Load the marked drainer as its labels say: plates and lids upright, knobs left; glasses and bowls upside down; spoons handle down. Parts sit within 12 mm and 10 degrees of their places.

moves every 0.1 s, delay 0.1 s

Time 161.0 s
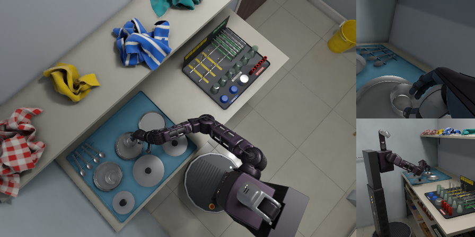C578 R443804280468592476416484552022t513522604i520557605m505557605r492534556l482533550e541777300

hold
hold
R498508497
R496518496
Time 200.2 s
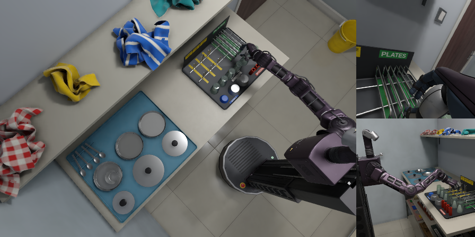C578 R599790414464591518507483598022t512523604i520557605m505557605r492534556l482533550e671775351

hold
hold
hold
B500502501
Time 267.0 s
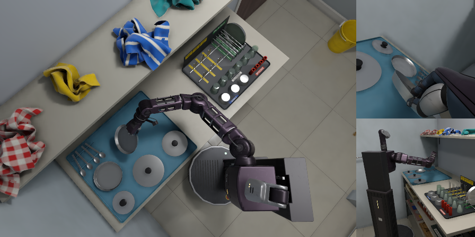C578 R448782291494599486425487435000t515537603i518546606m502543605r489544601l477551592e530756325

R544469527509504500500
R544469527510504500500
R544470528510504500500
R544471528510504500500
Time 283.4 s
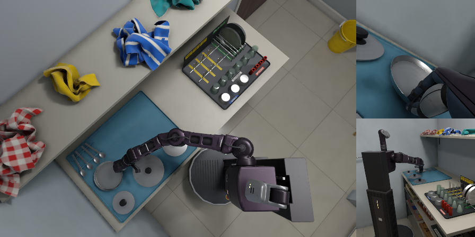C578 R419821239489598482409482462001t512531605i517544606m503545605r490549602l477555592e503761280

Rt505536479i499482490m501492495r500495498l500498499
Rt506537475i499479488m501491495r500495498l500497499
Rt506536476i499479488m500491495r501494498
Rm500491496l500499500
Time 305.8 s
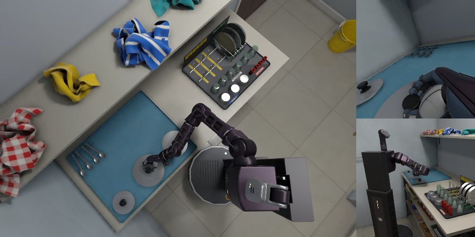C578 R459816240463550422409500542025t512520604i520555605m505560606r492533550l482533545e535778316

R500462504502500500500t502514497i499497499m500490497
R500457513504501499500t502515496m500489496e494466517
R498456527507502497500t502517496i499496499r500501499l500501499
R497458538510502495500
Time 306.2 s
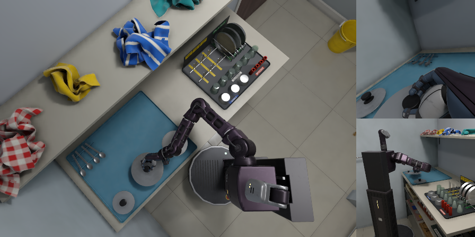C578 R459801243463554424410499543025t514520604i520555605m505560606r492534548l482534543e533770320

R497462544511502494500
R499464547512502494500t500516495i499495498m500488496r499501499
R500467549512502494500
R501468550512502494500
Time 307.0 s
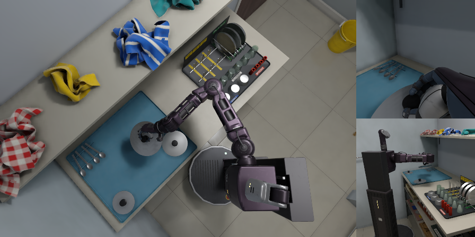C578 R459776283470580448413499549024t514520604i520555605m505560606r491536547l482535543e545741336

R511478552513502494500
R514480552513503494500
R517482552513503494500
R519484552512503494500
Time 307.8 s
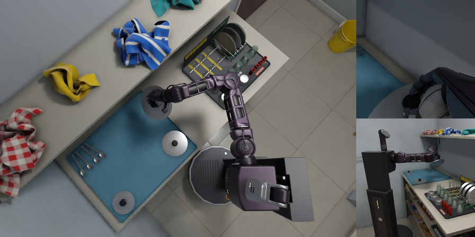C578 R471763324482596478416497554024t514520604i520555605m505560606r491536547l482535543e563735341

R531493547512503494500t499515496
R532494546512503494500e525501502
R535496546512502494500e527503501
R536497543512502494500e527503500
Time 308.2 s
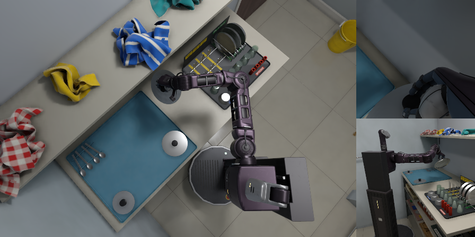C578 R485761347491600497418494556024t513520604i520555605m505560606r491536547l482535543e573734342

R538498543512502494500e528502499
R539499541511503494500e528503498
R540501540511503494500e529501495
R541501539512502494500e530496494
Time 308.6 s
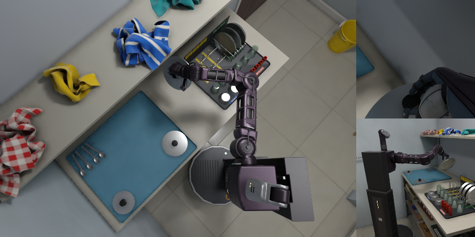C578 R501761365499599513419491558024t513520604i520555605m505560606r491536547l482535543e584736341

R542501538512502494500e530495493
R544501537512502494500
R544502536511503494500
R544502535511503494500
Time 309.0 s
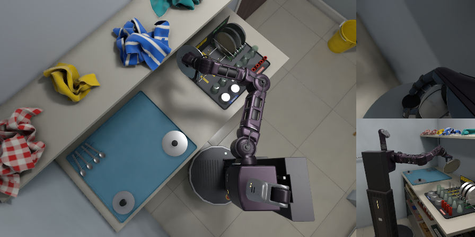C578 R516761379506596526419489558024t513520604i520555605m505559606r491536547l482535543e597734339

R545503535512503494500
R545503534512502494500
R546503533512502494500
R545503531512502494500
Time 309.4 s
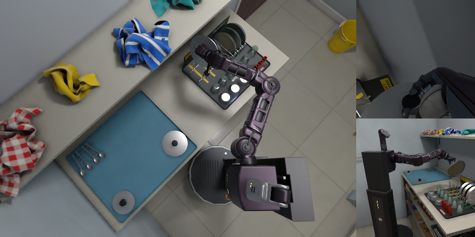C578 R534763395514590541421486559024t513520604i520555605m505559606r491536547l482535543e607733335

R541503528511502494500e515504492
R534502523509502495500
R525501517507502497500
R516500510505501498500
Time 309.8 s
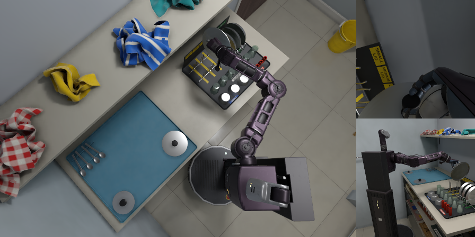C578 R553764408523581554421483559024t513520604i520555605m505559605r491536547l482535543e614734331

R507499503
R501498500
hold
hold
hold
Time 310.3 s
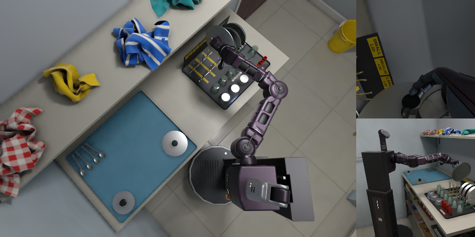C578 R556764411524579556421482559024t513520604i520555605m505559605r491536547l482535543e616734330

Rt498515496m500488495
R498499498
R497499498
hold
hold
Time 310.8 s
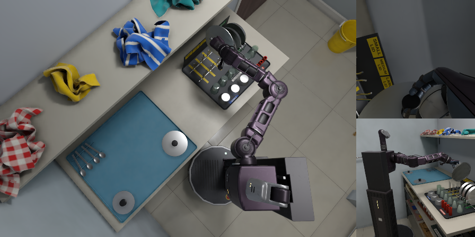C578 R556764410524579556421482559024t513520604i520555605m505559605r491536547l482535543e616734330

hold
R498500498504501497500
R498501498507502494500
R496502497510503492500
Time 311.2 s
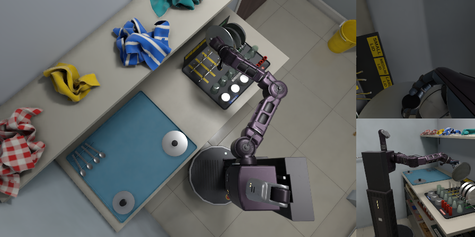C578 R556764410526577558421482559024t513520604i520555605m505559605r491536547l482535543e616734330

R496504497512503490500
R496511498511503491500
R497519499508502493500
R498525499505501496500
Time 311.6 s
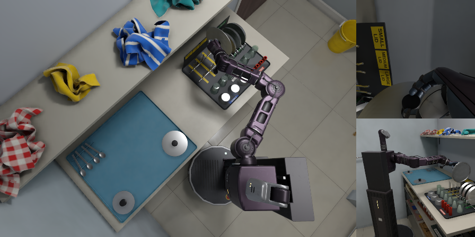C578 R555767410537564567422483560024t513520604i520555605m505559605r491536547l482535543e614736331

R499528498
R499528498
R499529498
R499529499
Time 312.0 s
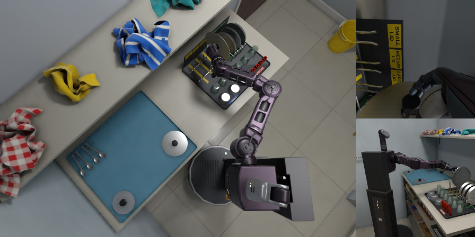C578 R555779410539561569422483560024t513520604i520555605m505559605r491536547l482535543e613740332

R499529499e494514502
R500529499e495515501
R500529498
R499525498
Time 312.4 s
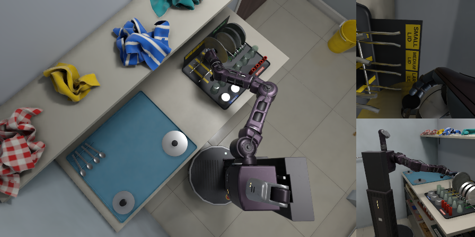C578 R555789411539561569422483560024t513520604i520555605m505559605r491536547l482535543e611745332

R499518498
R499509499
Rt499516496i499496499
hold
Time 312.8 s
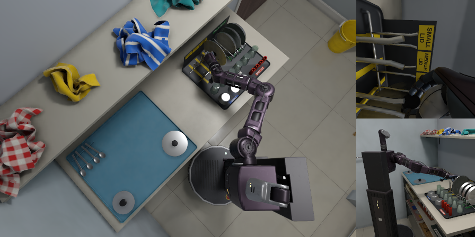C578 R555798411539561569422483560024t513520604i520555605m505559605r491536547l482535543e609748333

R500499498
hold
R499499499500500500500t499508498i500498500m500494498
R499499499t500499500i501500500m500499500
Rt500498500i500502500m500502500
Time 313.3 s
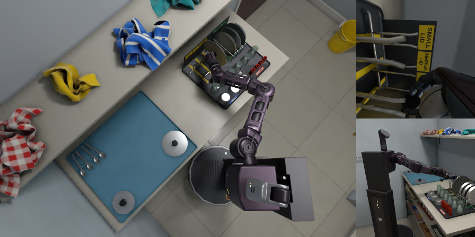C578 R555798411539562569422483560024t513520604i520555605m505559605r491536547l482535543e609748333

Rt500496500i500505500m500504500
Rt500490500i500513501m500510500r500500501l500500501
Ri500512501m500510500r501497503l501498502
Rm500506500r500498505l500498504
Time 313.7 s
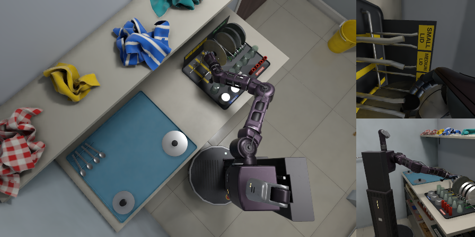C578 R555797411539562569422483560031t513517604i520558605m505562605r491536547l482535543e609748333

Rt500498500r500499503l500499503
Rm501500500r500500502l500500502
Ri500501500r500501503l500501503
Rr500501503
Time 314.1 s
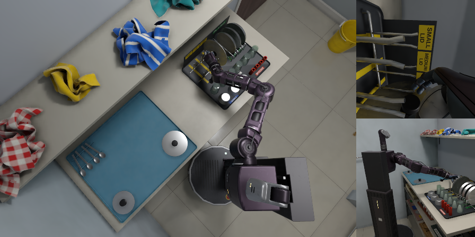C578 R555798411539562569422483560048t513509604i520569606m505570606r492534551l482533547e609748333

Rr500500503
R498494497r500500502
R496483494
R493472489499499501500r500500501
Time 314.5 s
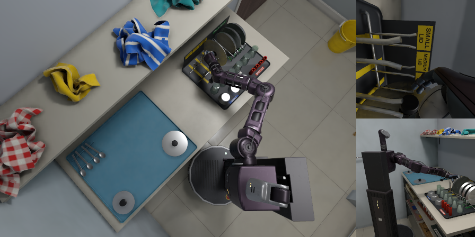C578 R554796410539562569421483560048t513509604i520569606m506570606r492534555l481534549e609748333

R490463483498498502500
R484464475495495504500
R478472468492491507500e512490494
R475481464489488508500e511493494
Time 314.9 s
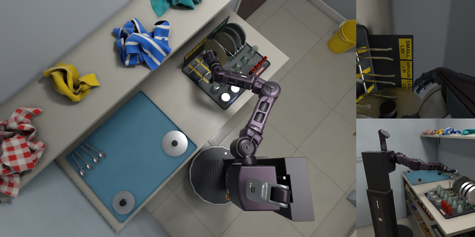C578 R550783403533566567419482557048t513509604i520569606m506570606r492534555l481534549e613742331

R475486464487487509500
R477488465486487508500
R479490466485488508500
R480492466484488507500
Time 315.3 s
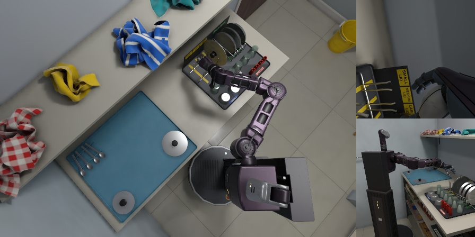C578 R540778388513580558413482545048t513509604i520569606m506570606r492534555l481534549e617739329

R480494467483489507500
R481495467483490506500e499493500
R482496467482491506500
R483497467481491506500
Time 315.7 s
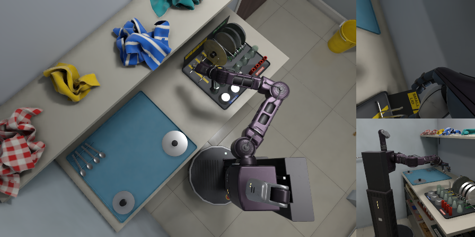C578 R532776375498592539408483536048t513509604i520569606m506570606r492534555l481534549e618734329

R484498467481492506500
R484500466481493505500
R484501465481493505500
R485502466481494505500
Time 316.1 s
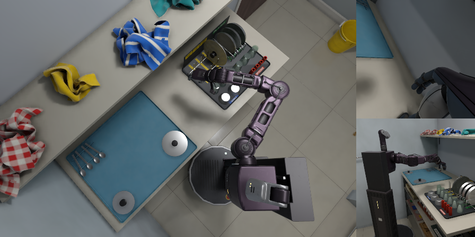C578 R526776361488598513406485530048t513509604i520569606m506570606r492534555l481534549e617732329

R485503465480495504500e496511504
R485504464480496504500
R485505463480496504500
R486507463480497504500
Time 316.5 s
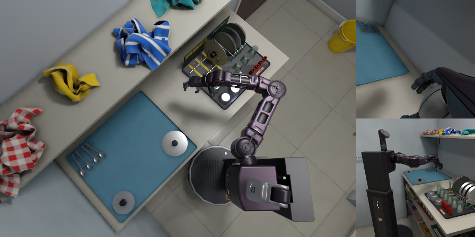C578 R520777346482597485405487527048t513509604i520569606m506570606r492534555l481534549e615735330

R486508462479498504500
R486509461479499504500
R486510459480500504500
R486511457480501504500
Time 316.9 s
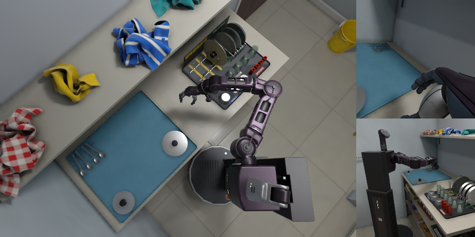C578 R515780330478588458405490528048t513509604i520569606m506570606r492534555l481534549e612739332

R485512456480502504500e491511504
R485513454480503503500
R485515452480503503500
R487515455482504503500
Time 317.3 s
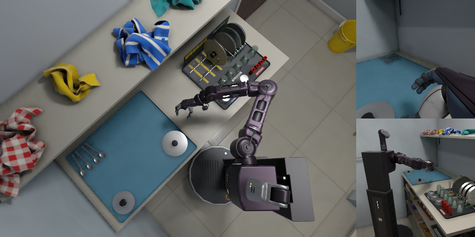C578 R509785312472572436406494534048t513509604i520569606m506570606r492534555l481534549e609742334

R489512465487504502500
R492509473491503501500
R493508475492503501500
R493511474492503502500
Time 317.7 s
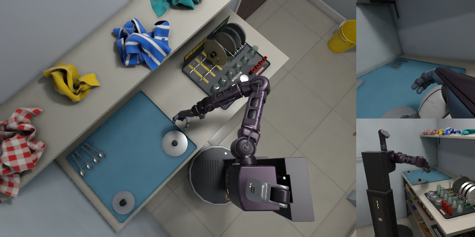C578 R505789298467559426408498539048t513509604i520569606m506570606r492534555l481534549e601739337

R493523476493503501500
R494534481494503501500
R497534489
R499525495
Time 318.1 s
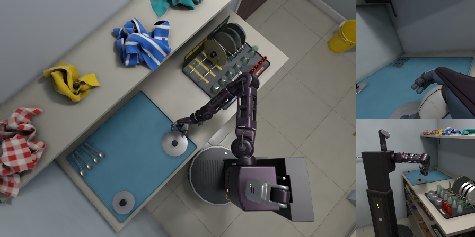C578 R503797291464551422409500542048t513509604i520569606m506570606r492534555l481534549e585735341

R500514498
hold
hold
hold
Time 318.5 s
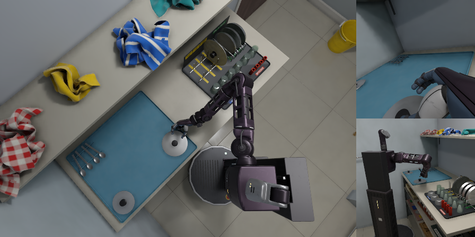C578 R503804290463551422410500543048t513509604i520569606m506570606r492534555l481534549e579738342

hold
hold
R500500499
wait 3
R497509493
R494519486499500500500
R491526480
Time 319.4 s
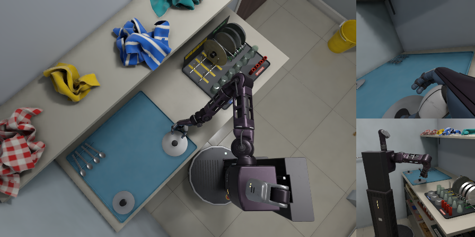C578 R503804290463551422410500543048t513509604i520569606m506570606r492534555l481534549e578739342

R489527478
R490521480
R493513484
R497506490
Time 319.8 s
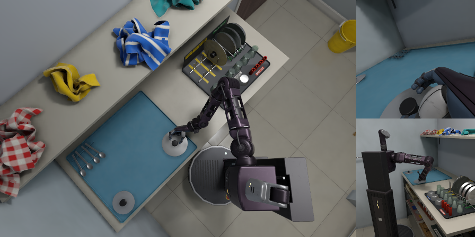C578 R499815282463550421409500542048t513509604i520569606m506570606r492534555l481534549e563746340

hold
hold
hold
Rt500505500i500496500m500495500l501499501
hold
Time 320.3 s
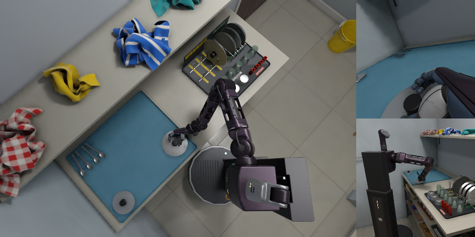C578 R498817279463550422410500543048t513509604i520569606m506570606r492534555l481534549e560747340

Rt500505500i500495500m500495500
Rt500504500i500495500m500494500
Rt500504500i500494500m500494500
Rt500504500i500494500m500494500
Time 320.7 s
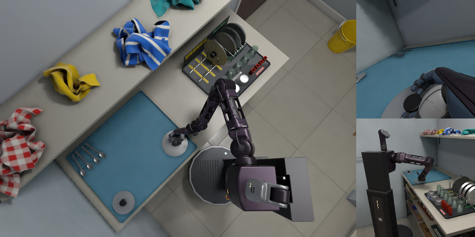C578 R498817279463550422410500543037t513514605i520564606m506564606r492534556l482533550e560747340

Rt500504500i500494500m500494500
Rt500499500i500494500m500499500
Ri500493500
R500500499500499500500i500495500
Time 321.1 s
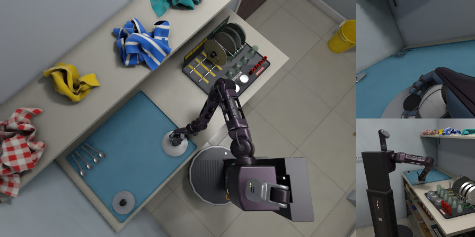C578 R498817279463550422410500543030t513516605i520557606m506560606r492534556l482533550e560747340

Rt500509498i499497498m499494498r500500499
Rt501516497i499496498m499492497r500500497l500500498
Rt500512498i499498498m500495498
Rt501512498i499496499m500494498l501500498
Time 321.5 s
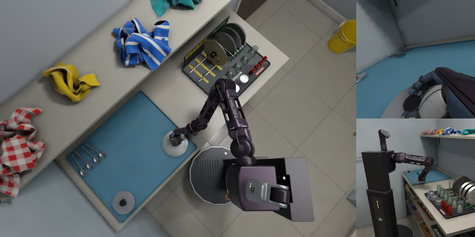C578 R498817279464550421409500542027t513516604i520555605m505558605r492534555l482533550e561747340

Rt501513498m500493498r500500498l501500498
Rt501514497i499495499m500492498r500500498
Rr500500498l500500498
R499498499r500500498l500500498
R499488498t501514497i499494499r500500498
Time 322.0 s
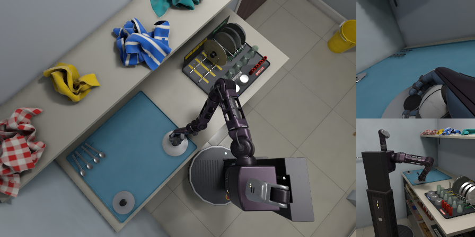C578 R498817279464550421409500542026t513517604i520555605m505559606r492534551l482533546e561747340

R499477499t502516496i499494498m499490496r500500498l500500498
R501467501501500500500i499496499m499489496r500501498l500501498
R502461505502499501500t501517496i499496499m500487495
R505458517506496503500t501518496m500486495
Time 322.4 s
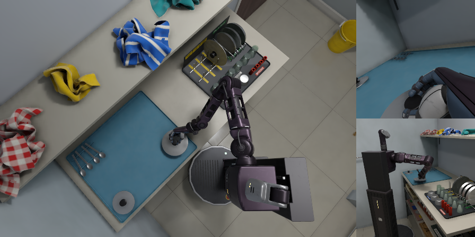C578 R498809280464550422409500542024t513519604i520552604m505559606r492534549l482533544e566744341

R508460529510494504500r500501499l500501499
R509469530511495504500t500517496
R507478524509496503500
R504483518508497503500
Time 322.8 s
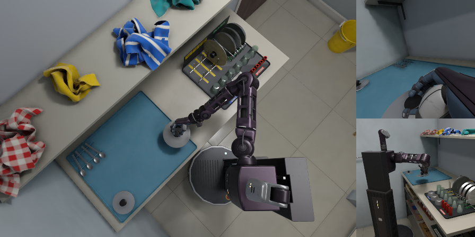C578 R501793291466558426407491535023t514519604i519552605m505559606r492535548l482535543e585735341

R504484519508497503500r499501499
R506482522509498503500
R509477531512498504500
R512471539516497505500e537530481
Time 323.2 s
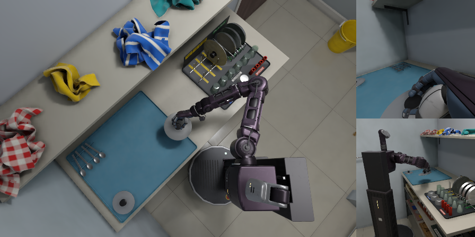C578 R503787301466566433406483530023t514519604i519552605m505559606r491536547l482535543e599740338

R513470543518498506500e531524482
R513472544519500506500t499517496i500496499
R512475543519503506500
R512477542520504505500
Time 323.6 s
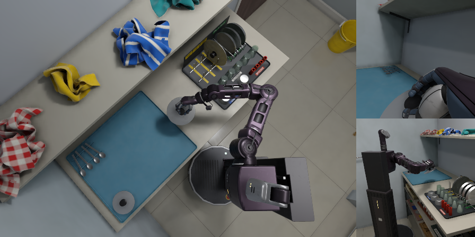C578 R509776319461578450408468523023t513519604i520551605m505559606r491536547l482535543e612749331

R511481540519506504500
R511483539519508504500
R510486537518510503500
R510489537518511502500
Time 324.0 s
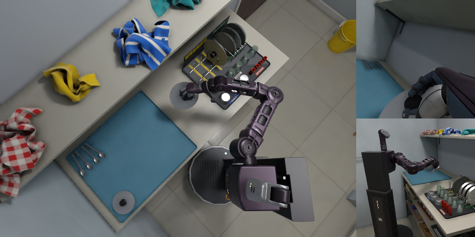C578 R513769336453585476412457521023t513519605i520551605m505559606r491536547l482535543e618748328

R510491536517512501500t498518495i499497499e508494495
R510493535516512500500e506495496
R510495534516513499500e507495496
R511497534515514498500e505496497
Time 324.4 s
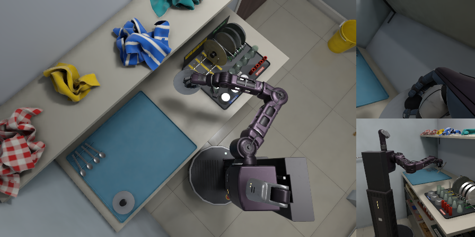C578 R517766350450587500416451524023t512519604i520551605m505559606r491536547l482535543e621746325

R512498533514514498500e503504497
R512500533514515497500e500512498
R512502532514515496500e497517499
R513503531513516495500e496519499
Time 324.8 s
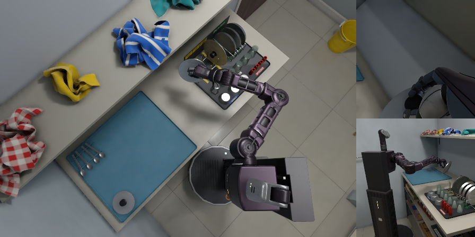C578 R522765366455585527420448530023t512519604i520551605m505559606r491536547l482535543e623747324

R515504531512516494500t500517495m500485494e495520499
R516504531512517494500e493519500
R516505530512516494500e493517500
R517505528511516494500
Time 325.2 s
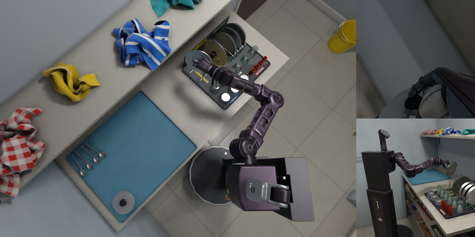C578 R529767381472581552425448540023t512519604i520551605m505559606r491536547l482535543e621754324

R519506528510517493500
R519505526510517493500
R517504523509516493500
R515504519508513494500
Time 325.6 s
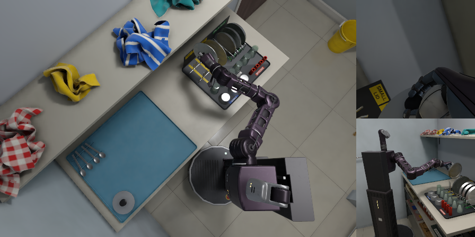C578 R538769393492574567430448550023t512519604i520551605m505559606r491536547l482535543e618760324

R511503514506510495500
R507501509504507497500
R503500503
hold
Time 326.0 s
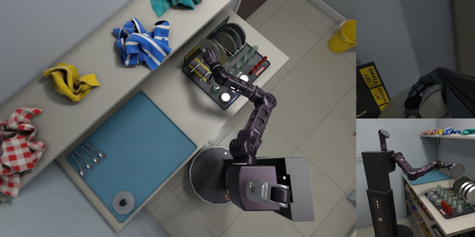C578 R542770399505569572434448555023t512519604i520551605m505559606r491536547l482535543e616762325

hold
R499499499
hold
R499503500499500497500
R499509500496500493500i500498499m500484493
